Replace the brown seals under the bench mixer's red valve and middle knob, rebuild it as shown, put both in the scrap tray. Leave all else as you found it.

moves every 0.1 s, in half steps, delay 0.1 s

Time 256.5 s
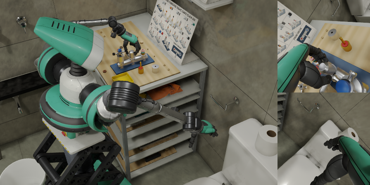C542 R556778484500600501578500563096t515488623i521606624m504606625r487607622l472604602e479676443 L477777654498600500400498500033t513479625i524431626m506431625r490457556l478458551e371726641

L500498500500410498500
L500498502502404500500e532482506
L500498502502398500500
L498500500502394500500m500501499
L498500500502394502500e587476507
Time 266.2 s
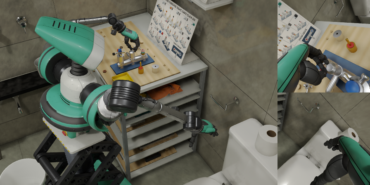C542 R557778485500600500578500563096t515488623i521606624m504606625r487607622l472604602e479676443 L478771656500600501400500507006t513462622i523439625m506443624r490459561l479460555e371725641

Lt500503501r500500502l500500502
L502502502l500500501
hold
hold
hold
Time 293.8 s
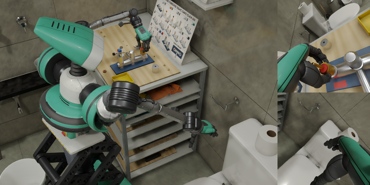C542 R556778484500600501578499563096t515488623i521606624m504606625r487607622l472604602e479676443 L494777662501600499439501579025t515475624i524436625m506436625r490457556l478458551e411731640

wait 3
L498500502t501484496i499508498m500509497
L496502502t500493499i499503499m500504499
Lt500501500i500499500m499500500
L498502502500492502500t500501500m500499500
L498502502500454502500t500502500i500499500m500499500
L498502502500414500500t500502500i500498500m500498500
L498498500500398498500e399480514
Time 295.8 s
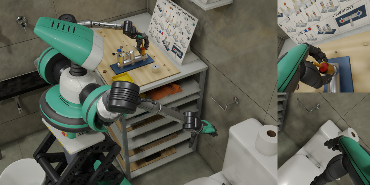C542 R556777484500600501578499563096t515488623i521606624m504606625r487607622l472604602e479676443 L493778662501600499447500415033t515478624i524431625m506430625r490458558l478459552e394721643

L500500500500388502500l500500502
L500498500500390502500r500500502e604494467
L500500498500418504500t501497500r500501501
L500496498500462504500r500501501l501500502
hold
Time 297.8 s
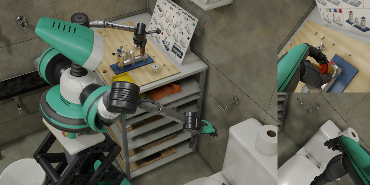C542 R556778484500600501578500563096t515488623i521606624m504606625r487607622l472604602e479676443 L494778662501600499498499400025t516476624i524436625m507435625r490460563l479461557e410718639

L500498498502612498500r500500497l500499498e411512516
L498500498500608500500
L498498498500600498500r500499497l500500498
L498498498500592498500
L498498500500588498500t499481495r500499498l500499498e478516501
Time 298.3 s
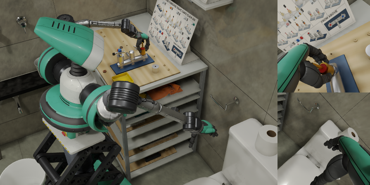C542 R556778484500600501578500563096t515488623i521606624m504606625r487607622l472604602e479676443 L494778662500600500415500447024t517475624i524436626m505435625r490459558l479460553e389722643

L498498500500586498500
L498498500500586498500r499499498
L498498502500592498500e534548502
L498498502500598498500t499481495r500499499l500499499
L498498502500604500500
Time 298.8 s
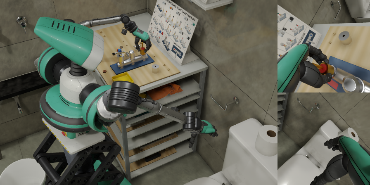C542 R556777484500600501578499563096t515488623i521606624m504606625r487607622l472604602e479676443 L494778662500600500404500528025t517475624i525436626m505435625r490458556l478459552e391729644

L500498502500606500500
L500498502498574498500
L500498502498530498500
L500498502500506500500t497481494
hold
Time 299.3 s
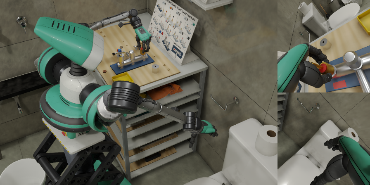C542 R556778484500600501578500563096t515488623i521606624m504606625r487607622l472604602e479675443 L493778662501600499439501579025t517475624i525436626m505435625r490457556l478458551e410734640

Lt497484496i498509497m500509497
Lt499493499i499504499m500504499
Lt501500500i500499500m500500499
Lt501501500i500499500m500499500
L500498502500496500500t500501500i500499500m500498500
L500498500500462500500t499502500i500498500m500498500
L500500500500418502500t499502500m500498500e405494520
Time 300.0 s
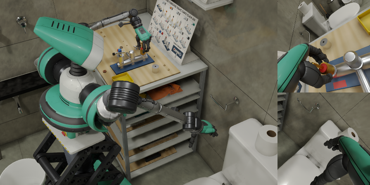C542 R556778484500600501578499563096t515488623i521606624m504606625r487607622l472604602e479675443 L493778662501600500438501578029t518477625i525434626m505433626r490457556l478458551e410733640

L498500500498400500500
L498498498498400498500t500499500
L500498498498404498500
L502498498498408498500e456474499
L502500498500412498500
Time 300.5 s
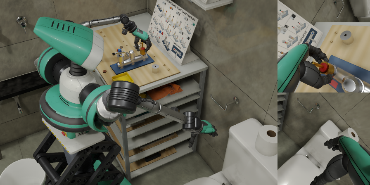C542 R556777484500600501578499563096t515488623i521606624m504606625r487607622l472604602e479676443 L493778662500600500400500505032t517478625i525432626m505431626r490457556l478458551e389731644

L500500498500412500500i499499500m500499500r500501501l500501501
L500498500498408500500t499499500i499497500r500503503l500500503e520500501
L502498500498402500500m501499500r500502506l501502505
L502502502500394502500t498500500i500499500l500501503
L500498502500390502500t499500500r500500503l501502503e582484491
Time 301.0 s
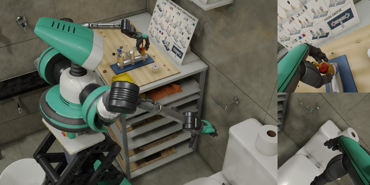C542 R556778484500600501578499563096t515488623i521606624m504606625r487607622l472604602e479676443 L493778662501600499431500427032t516477625i524429626m506430626r490460559l478459554e390728644

L500500500500388502500r500500502l501501503
L498498502500388502500t500499500r500500502e603482475
L498502500498388504500r500500502l500500502
L498498500500418504500r500500502
L498502498500462504500i500500499
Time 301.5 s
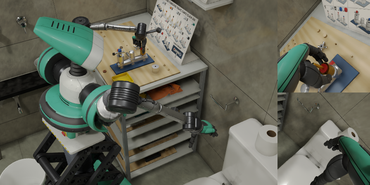C542 R556778484500600501578499563096t515488623i521606624m504606625r487607622l472604602e479675443 L493777663502600500528499404034t515478625i524430626m506430626r490460564l479461558e414725639

hold
hold
hold
Lt500498499
Li499503500m500504499r500500501l500500501
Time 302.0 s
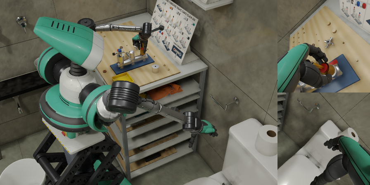C542 R556777484500600501578499563096t515488623i521606624m504606625r487607622l472604602e479675443 L493778662501600500543500410033t515478625i524430625m506430626r490460565l479461559e419725637

L500498500t500499500i499504501m500506500
Lt499500500i500504500
Li500505500m500505500
Li500506500m500500499
Lt500499500i500501500m500502499
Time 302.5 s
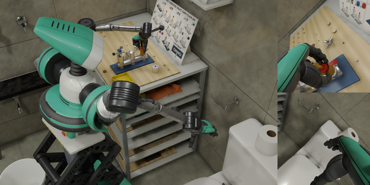C542 R556777484500600501578499563096t515488623i521606624m504606625r487607622l472604602e479675443 L493778662500600500543500410028t515478624i524435626m506435626r490460566l478461560e419725637

L500500498500512500500t501491498i499503498m500505498r500500499l500500499
L500500498500552500500t501485497i499505498m500508498r500500497l501500497
L502500498500590498500t501485497i499507498e422490527
L500498498500608498500m500508497r500500497l501499497
L500500498500610500500t501485497i499507498m500509497r500500497
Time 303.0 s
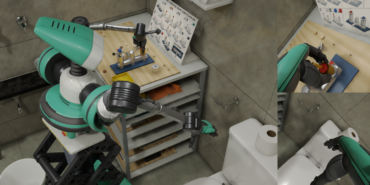C542 R556778484500600501578500563096t515488623i521606624m504606625r487607622l472604602e479676443 L493778662501600500498500400026t515476624i524435625m506435626r490460563l479461557e410724640

L502500496500610500500t500483495i499509497m499510496r500500497l500500498
L502500496500610498500t500481495i499510497m499511496r500500497l500500498e422510507
L500500496500602498500r500500497l500500498
L498498496500594498500l500499498
L498498498500590498500t501482495r500499498l500499498
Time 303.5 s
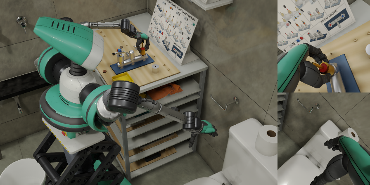C542 R556777484500600501578499563096t515488623i521606624m504606625r487607622l472604602e479675443 L494778662500600500415500448025t515475624i524435625m506435626r491460559l479460554e389727643

L500498498500590498500
L498498498498590500500
L498498498498592500500r499499499l500499499e540516499
L498500500500594500500
L498498500500602500500
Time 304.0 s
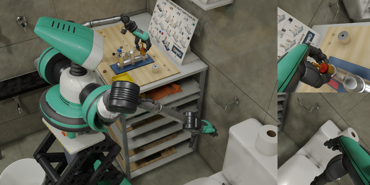C542 R556778484500600501578500563096t515488623i521606624m504606625r487607622l472604602e479676443 L494778662500600500405500530025t515475624i525435625m506435626r490459557l478458552e391732644

L498498500500604500500i498510497r500498499
L498498500500568498500
L498498498500526500500
Lt499485496i498509498m500510496
L498498500t499488497i498507498m500508497
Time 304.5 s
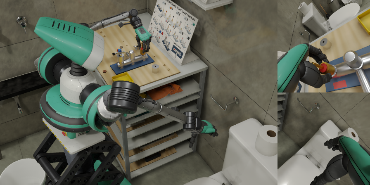C542 R557778484500600501578500563096t515488623i521606624m504606625r487607622l472604602e479676443 L493778662501600499439501579025t516475624i524436625m506435626r490457556l478458551e410734640

Lt500486496m500509496
Lt500487497m500508497
Lt500495499i500503499m500503499
Lt500501500i500499500m500499500
Li500499500m500499500
L498498502500494500500t500502500i500498500m500499500
L500500502500458500500t500502500i500498500m500498500e447494513
L500500500500416500500
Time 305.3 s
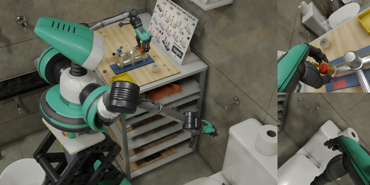C542 R556778484500600501578500563096t515488623i521606624m504606625r487607622l472604602e479676443 L493778662501600500437501578029t515477624i524433626m506433626r490457556l478458551e410734640

L496498498498400500500t500499500i500499500
L498498496498400498500e416482507
L502500498500404498500
L502500498500408498500i500501500
L500500498500412498500
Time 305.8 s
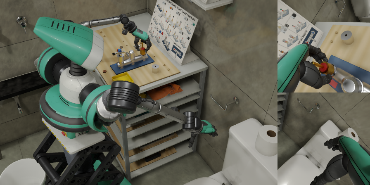C542 R556777484500600501578499563096t515488623i521606624m504606625r487607622l472604602e479676443 L493778662500600500400500503031t515477624i524431626m506431626r490457556l478458551e389730644

L500498498500412500500
L502498500498408500500i500499500m500499500r500501501l500501501
L502500500500402500500
L500500500500394502500m500499499
L500500502500390502500i500499500r500501502l500500503
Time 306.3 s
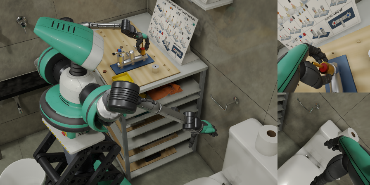C542 R556777484500600501578499563096t515488623i521606624m504606625r487607622l472604602e479676443 L493778662501600499433500426032t515477624i524431626m506431626r490458557l478459552e391727643

L500500502500388502500r500501506l500501503e595492484
L500500500500388502500m501500500e601488476
L500498500500390502500t500499500r500500504l500500502
L498500498500422504500r500500502l501500502
L498500498500466504500t501498500
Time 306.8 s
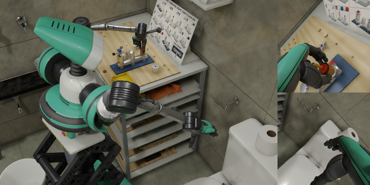C542 R556778484500600501578500563096t515488623i521606624m504606625r487607622l472604602e479676443 L493778663502600500530499405033t515478624i524430626m506430625r490459563l478460555e414725639

hold
Lt501498500l500501501
Lt501497500
hold
Lt500499500i500505500m500504500r500501502l501500502
Li500506500m500505500
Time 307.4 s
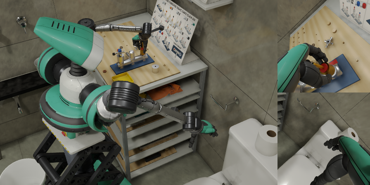C542 R556778484500600501578499563096t515488623i521606624m504606625r487607622l472604602e479676443 L493778662501600500544500410033t515477625i524430626m506430625r490459564l478461558e419726637

Li500506500m500505500
Li500504500m500506500
Lt500496499i499503499m500501499
L500500500500502500500t501487497i499506498m500504498r500499498l500500499
L502500498500516500500t502479495i498509497m499507497r500500497l500500497
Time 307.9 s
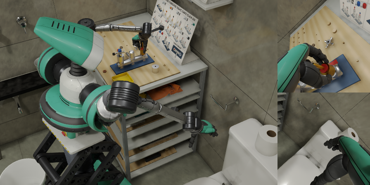C542 R556777484500600501578499563096t515488623i521606624m504606625r487607622l472604602e479676443 L493778662501600500543500410028t515478625i524435626m507435625r490460566l479461559e419726637

L502500500500556500500t502478494i498510497m499509496r500500497e451488517
L502500500500592500500r500500497l501500497
L500500498500608498500i499511497r500500497
L500500498500610498500r500500497l501499498
L500500496500610500500t501480495i499512496r500500497l500500498e409506512
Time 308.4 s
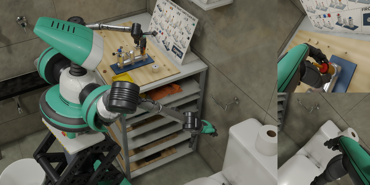C542 R556777484500600501578499563096t515488623i521606624m504606625r487607622l472604602e479676443 L493778662501600500475500403025t516475624i524435626m506436625r490460561l479461555e404725642

L500500496500608500500
L500500496500602498500i498512496r500499498l500500498
L500498496500596498500
L500498498500590498500
L500498498500588498500t501482495r499499499l500499499
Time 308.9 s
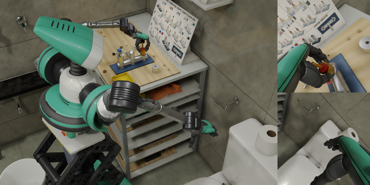C542 R556778484500600501578500563096t515488623i521606624m504606625r487607622l472604602e480675443 L493778662500600501406500465025t515474624i525435626m505435625r491459558l479460552e387728643

L500498498500590498500
L500498498498592500500e542514499
L498498500500596500500r500499499l500499499
L498498500502602500500
L498498500500600498500
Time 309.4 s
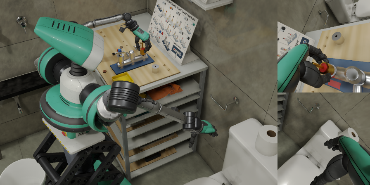C542 R556778484500600501578500563096t515488623i521606624m504606625r487607622l472604602e479676443 L493778662500600500413500549025t515475624i525435626m505435625r490458556l478459551e396733643

L500498498500564498500
L500498498500524500500
hold
hold
Lt500486497i498509498m500507498r500499500
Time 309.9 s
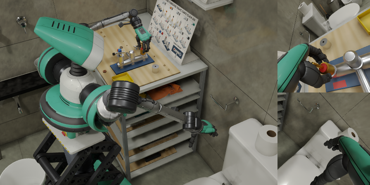C542 R556777484500600501578500563096t515488623i521606624m504606625r487607622l472604602e479676443 L493778662501600499438501579025t516475624i525435625m505435625r490458556l478458551e411734640

L498498500t500495499i499503499m500502499
Lt500501500i500499500m500499500r500501500
L498498500500492500500t500501500i500499500m500499500r500501500
L500500500500454500500t500501500i500498500m500498500e443494516
L500500500500414500500t500501500
L498498500498398500500
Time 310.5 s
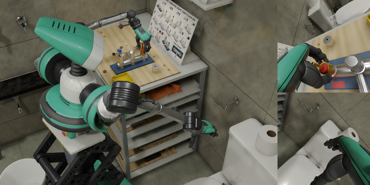C542 R557778484500600501578500563096t515488623i521606624m504606625r487607622l472604602e479676443 L494778662500600500422500562030t515478624i524433626m505433625r490458556l478458551e406734642

L498498498498400498500i500498500m500498500r500500501l500500501
L500500498500406498500t500499500i500498500r500501502e444472502
L502498498500410498500l500501501
L502498498500410498500r500500502l500500501
L500502500498410500500m501500500r500500503l500500503
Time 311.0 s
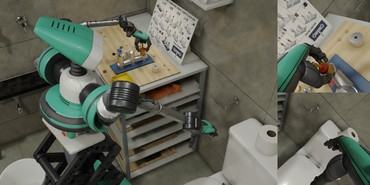C542 R556778484500600501578500563096t515488623i521606624m504606625r487607622l472604602e479676443 L493778662501600500403501477032t515477624i524430626m505431625r490459558l478459552e387728644

L500500502500408500500r500501504l500500503e522500501
L500500500500402502500i499500500r500501504l500500503
L500500502500394502500m500499500r500500504l501502503
L502498502500390502500r500500502l501502503
L500500500500388502500r500500502l500500502e599482482
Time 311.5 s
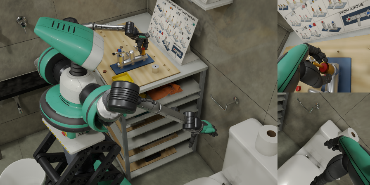C542 R556777484500600501578499563096t515488623i521606624m504606625r487607622l472604602e479676443 L493778662501600499460500408032t515477624i524430626m506430625r490460564l478460557e395727643

L498498502500388502500l500500502
L498496502500390502500e600494468
L498502498500426504500
L500498498500470504500t500498500
L498500500
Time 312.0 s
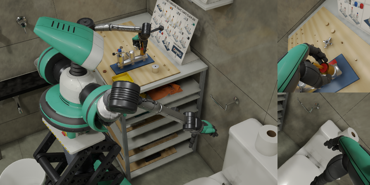C542 R557778484500600501578500563096t515488623i521606624m504606625r487607622l472604602e480675443 L493778662502600500543499410033t515477625i524430626m506430625r490460565l478461559e418725637

hold
hold
hold
Li500506500m500505500r500500501
hold
Li500507500m500505500
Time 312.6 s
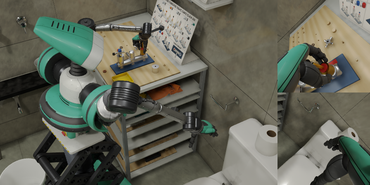C542 R556778484500600501578500563096t515488623i521606624m504606625r487607622l472604602e480675443 L493778662501600500544499410031t515477625i524431626m506431625r490460566l478461559e419725637

Li500502500m500505500
L500500500500502500500t500494499i500504499m500502499
L500500500500510500500t501486497i499507498m500504498r500500498l501500498
L502500500500546500500t501480495i499510497m500507497r500500497
L502500498502586500500t501484496i499508497m500506497l501500497
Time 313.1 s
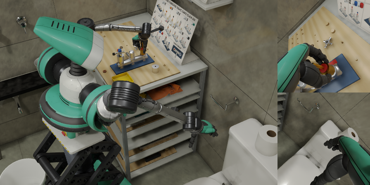C542 R556778484500600501578500563096t515488623i521606624m504606625r487607622l472604602e480675443 L493778662501600500536499407026t515476624i524436626m506435625r490460565l479461558e418725637

L500498498502606498500r500500497e404496528
L500498498500612498500m500507497r500500497l500500498
L500498498500612500500t502483495i498510497m500508497r500500497l500500498
L502498496500610500500t502481495i498511497m500509497r500500497l500500498e422510507
L500498496500602498500t502480495i498512497r500500497l500499498
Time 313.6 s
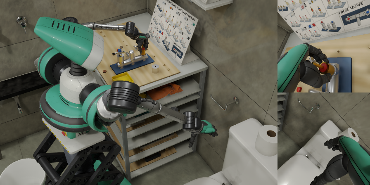C542 R556777484500600501578500563096t515488623i521606624m504606625r487607622l472604602e479676443 L493778662500600500441500419025t515475624i524435626m506435625r491460560l479460555e395726643

L500498496500594496500t502481495l500499498
L500498498500592498500m499510496r499499498l500499498
L500498498500590498500
L500498498500588498500
L500498498500592500500r500499499l500499499e540514499
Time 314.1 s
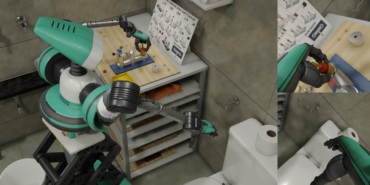C542 R556778484500600501578500563096t515488623i521606624m504606625r487607622l472604602e479675443 L493778662500600501400500494025t515474624i524435626m506434625r490459557l478459552e387730644

L500498498500596500500
L500498500500600500500
L500498500500604500500i498512496r500498499
L500498498500574498500
hold
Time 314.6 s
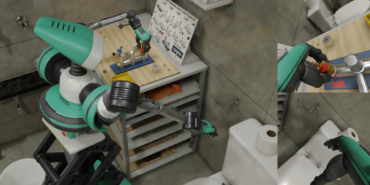C542 R556778484500600501578500563096t515488623i521606624m504606625r487607622l472604602e479675443 L494779662501600499434501575025t516475624i524436626m506435625r490458556l478458551e406734641

L498496498502506500500
hold
Lt501483495i498510497m500507497
L498498500t500493499i499504499m500503499
Lt501500500i500499500m500499500
Lt500501500i500499500m500499500
L498498500500496502500t500501500i500498500m500498500
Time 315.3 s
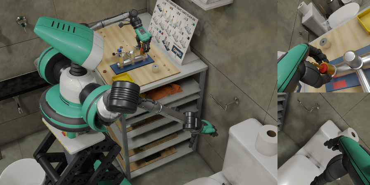C542 R556778484500600501578500563096t515488623i521606624m504606625r487607622l472604602e479675443 L493778662501600500439501579027t515476625i524435626m505434625r490457556l478458551e411734640

L500498500500462502500t500502500i500498500m500498500e455494513
L500500500500418500500
L498500500498400498500
L498498498498400498500t500499500i500498500m500499500r500501501l500500501e414480507
L500498498500404498500i500497500r500502502l500501502
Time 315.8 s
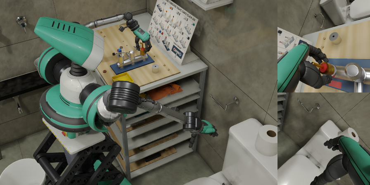C542 R556777484500600501578500563096t515488623i521606624m504606625r487607622l472604602e479676443 L493779662500600500409500540032t515479625i524432626m505432625r490457556l478458551e396733643

L502498498500408498500r500501502
L502500498500412498500
L500500500500412500500r500500501l501500501
L500498500500408500500m501499500r500502503l500500502
L502498500500402500500t500499500i499501500r500502503l500500503
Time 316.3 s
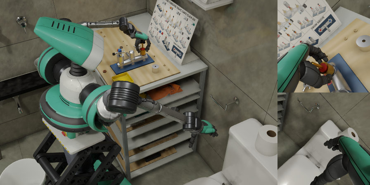C542 R556778484500600501578500563096t515488623i521606624m504606625r487607622l472604602e479676443 L493778662500600499410500456033t515477625i524429626m505431625r490458558l478459553e387728643

L502500502500396500500r500501503l500500502
L500500502500390502500l500500502
L500500502500388502500r500500502
L500500500500388502500r500500502l500500501e603488475
L498500500500388502500r500500502
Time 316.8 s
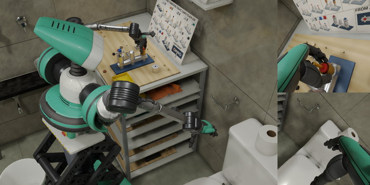C542 R556777484500600501578499563096t515488623i521606624m504606625r487607622l472604602e479676443 L493778662502600499487500401032t515477625i523430626m506430625r490460562l478459556e403726642

L498496500500418502500r500499502l501502502
L498500498498464504500
Ll501501501
L498500500500498502500
L500500500t500498500
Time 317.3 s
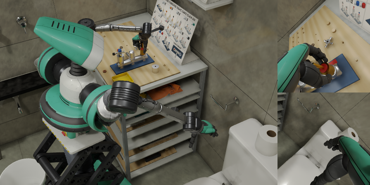C542 R556778484500600501578500563096t515488623i521606624m504606625r487607622l472604602e480675443 L493778662501600500543499410033t515478625i523430626m506430625r490460565l479461559e418726637

L500500500500500500500t500498499
Lt500497499
hold
hold
L500500500t499500500i500506499m500504500r500500501l500500501
Li500507499m500505500
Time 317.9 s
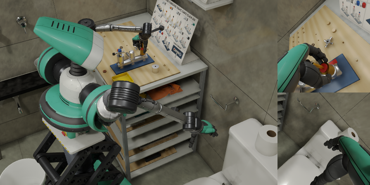C542 R556778484500600501578499563096t515488623i521606624m504606625r487607622l472604602e480675443 L493778662501600500544499410032t515477624i523430626m506430625r490459565l479461559e419726637

Li500506500m500505500
L500500500500502500500i501500500m500505500
Lt501492499i500503499m500503499r500500499
L500500498500508500500t502484497i499507498m500505498r500500497l500500498
L500500498500546500500t502481496i498508498m499507497e457492517
